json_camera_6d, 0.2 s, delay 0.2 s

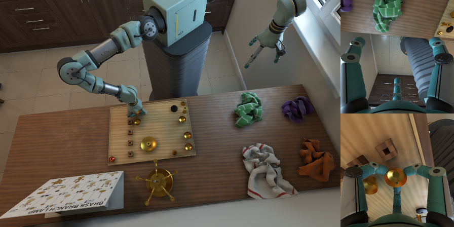R -211 -7 1080, 2 40 92, 77 -60 24, 35, tips 0 -29 132, 20 11 132, -21 12 133. L 414 -269 774, 2 39 92, -75 61 -24, 142, tips 0 82 147, 71 -41 147, -71 -41 147. Base. Camera 1010, -2 -39 -92
{"right": {"position": [-0.211, -0.007, 1.080], "rotation": [-0.642, -0.699, 0.317, 0.767, -0.596, 0.239], "gripper": 0.035, "thumb": [0.000, -0.029, 0.132], "index": [0.020, 0.011, 0.132], "middle": [-0.021, 0.012, 0.133]}, "left": {"position": [0.414, -0.269, 0.774], "rotation": [0.660, 0.686, -0.308, -0.751, 0.613, -0.244], "gripper": 0.142, "thumb": [0.000, 0.082, 0.147], "index": [0.071, -0.041, 0.147], "middle": [-0.071, -0.041, 0.147]}, "base": [0.000, 0.000, 0.000]}

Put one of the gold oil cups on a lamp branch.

{"right": {"position": [-0.212, -0.020, 1.049], "rotation": [-0.641, -0.699, 0.317, 0.767, -0.596, 0.239], "gripper": 0.021, "thumb": [0.000, -0.026, 0.131], "index": [0.014, 0.008, 0.130], "middle": [-0.015, 0.009, 0.130]}, "left": {"position": [0.414, -0.269, 0.774], "rotation": [0.660, 0.685, -0.309, -0.751, 0.613, -0.245], "gripper": 0.142, "thumb": [0.000, 0.082, 0.147], "index": [0.071, -0.041, 0.147], "middle": [-0.071, -0.041, 0.147]}, "base": [0.000, 0.000, 0.000]}
